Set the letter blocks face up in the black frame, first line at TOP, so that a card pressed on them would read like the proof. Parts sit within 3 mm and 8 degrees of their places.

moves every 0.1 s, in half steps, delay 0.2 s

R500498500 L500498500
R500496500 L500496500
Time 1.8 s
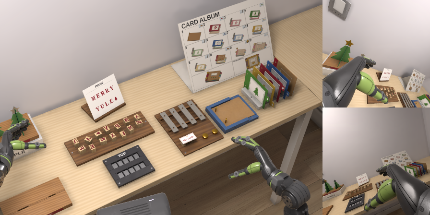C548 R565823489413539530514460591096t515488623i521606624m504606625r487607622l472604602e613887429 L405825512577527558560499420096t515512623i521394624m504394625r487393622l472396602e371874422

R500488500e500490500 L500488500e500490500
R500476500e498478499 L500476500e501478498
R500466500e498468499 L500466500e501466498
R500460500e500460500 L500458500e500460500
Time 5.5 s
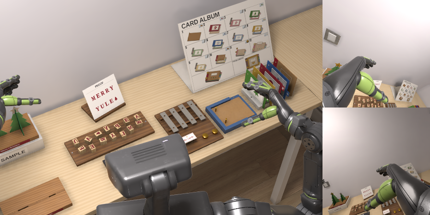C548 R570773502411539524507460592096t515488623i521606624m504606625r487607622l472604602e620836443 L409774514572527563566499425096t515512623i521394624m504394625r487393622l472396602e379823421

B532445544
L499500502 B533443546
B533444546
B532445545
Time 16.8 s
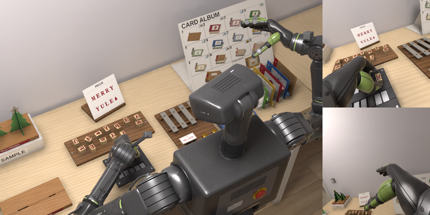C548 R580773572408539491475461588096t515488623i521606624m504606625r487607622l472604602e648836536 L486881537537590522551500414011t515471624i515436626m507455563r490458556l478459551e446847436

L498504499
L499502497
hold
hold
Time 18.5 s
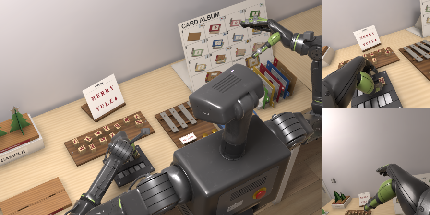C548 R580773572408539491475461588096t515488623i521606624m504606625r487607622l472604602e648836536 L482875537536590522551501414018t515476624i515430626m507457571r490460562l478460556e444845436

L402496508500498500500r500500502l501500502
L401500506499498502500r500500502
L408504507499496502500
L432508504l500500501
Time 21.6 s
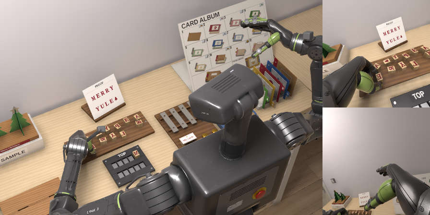C548 R580773572408539491475461588096t515488623i521606624m504606625r487607622l472604602e648836536 L444882542533592522555500416012t515473624i515435626m507457574r490460566l479461559e437835434

Lt501491498i501509498m500500497r500500498l500500498
Lt501487497i502512497r500500497l501500497
L501490498m500500497
L501478498t501487497i502512497m500500497r500500497l501499498
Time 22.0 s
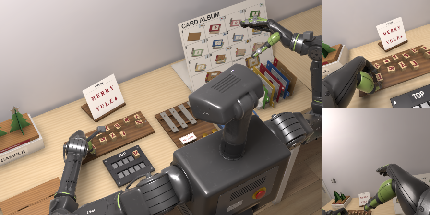C548 R580773572408539491475461588096t515488623i521606624m504606625r487607622l472604602e648836536 L444882542533592522555500416011t515472624i515437625m507457572r490460565l479461558e437835434

L500466500m500500497r500500497l500500498
L501462498m500500497l500500498
L512470494500502500500m500500497r500500497l500500498
L528478491
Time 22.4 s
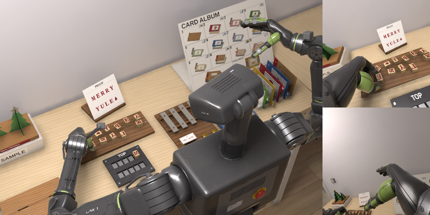C548 R580773572408539491475461588096t515488623i521606624m504606625r487607622l472604602e648836536 L444877542533592522555500416010t515472624i516437626m507457569r491460561l479460555e436834434

L555486484500502500500m500500497r499499497l500499498
L580492480500504500500
L589496477
L590498475500504500500m500499498r500499499l500499498
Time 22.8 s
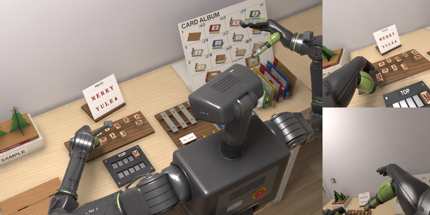C548 R580773571408539491475461588096t515488623i521606624m504606625r487607622l472604602e648836536 L453873540534592521553500415010t515472624i516437626m507456565r490459558l479459553e436833433

L589502477
L585504479499504497500
L563510483r500499499
L538516487500502500500e510512502
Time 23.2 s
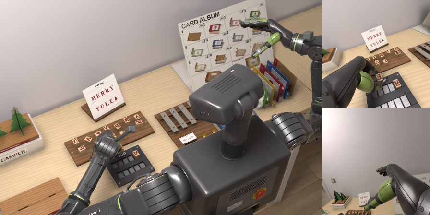C548 R580773571408539491475461588096t515488623i521606624m504606625r487607622l472604602e648836536 L473873535534592521551500414011t515472624i516437626m507455563r490458557l478458551e439838433

L516518494
L504520498
L499518497
L499514497
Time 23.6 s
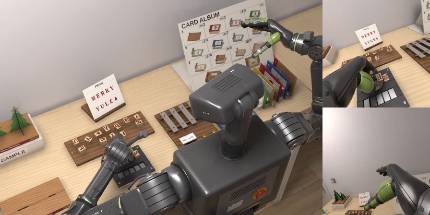C548 R580773571408539491475461588096t515488623i521606624m504606625r487607622l472604602e648836536 L481877533535592520550500414011t515472624i516437626m507455563r490458556l478458551e442842433

hold
hold
hold
hold
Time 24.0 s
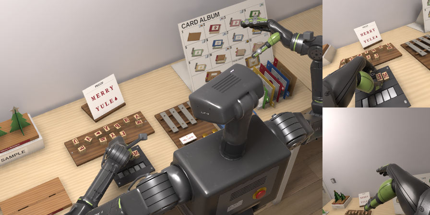C548 R580773571408539491475461588096t515488623i521606624m504606625r487607622l472604602e648836536 L481879533535592520550500413011t515472624i516437626m507455563r490458556l478458551e443843432

hold
L498498499
hold
L498498499
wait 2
L498500499
L498504499500502500500
L498508499
L498510499500502500500
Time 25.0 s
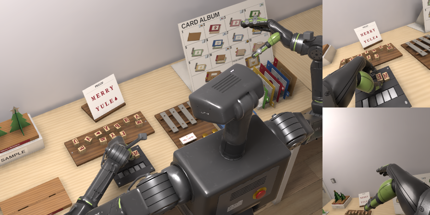C548 R580773571408539491475461588096t515488623i521606624m504606625r487607622l472604602e648836536 L480880534535592520550500413011t515472624i516437626m507455563r490458556l478458551e443843433

L499510497
L501510498
L499508497
hold
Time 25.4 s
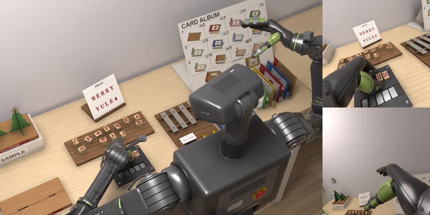C548 R580773571408539491475461588096t515488623i521606624m504606625r487607622l472604602e648836536 L480882533535592519549500413011t515472624i516437626m507455563r490458556l478458551e443843432

hold
hold
Lt501494498i501506498
L498498499t500501500i500501500
L498496499t500502500i500498500
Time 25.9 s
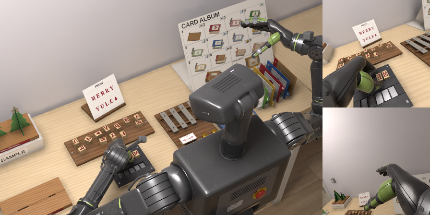C548 R580773571408539491475461588096t515488623i521606624m504606625r487607622l472604602e648836536 L480883533535592520549500413011t515472624i516437626m507455563r490458556l478458551e443844432

L501494498t500504500i500496500
L501492498t500504500i500494500m500500502r500501502l500501501
L500488500t500503500m500500506r500503503l501502505
L498478499t499500500i500498500m500502507r500501506l500501504
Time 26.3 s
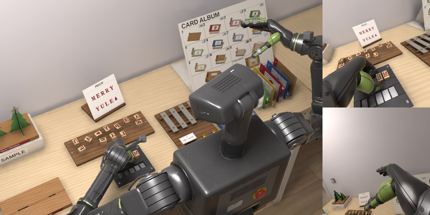C548 R580773571408539491475461588096t515488623i521606624m504606625r487607622l472604602e648836536 L480882533535592519549500413014t515474624i516434626m507455563r490458556l478458551e443844432

L499470497t500499500m499501507r500501504l501502504
L496468499501492498500m499500505r500500503l500501504
L489468505501482498500m500500502r500500502l501501504
L482476512500466500500m500500502r500500502
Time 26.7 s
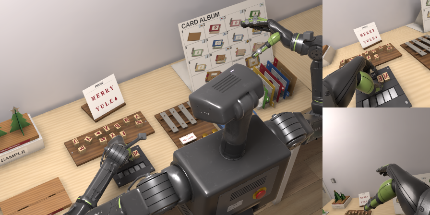C548 R580773571408539491475461588096t515488623i521606624m504606625r487607622l472604602e648836536 L480878533535592519549500413018t515476624i516430626m507457570r490460561l478460555e442842433

L475484519500452500500r500500502
L471492521500444500500r500500502e529532542
L471496521500442500500r500500502
L471498521500444500500i499501500
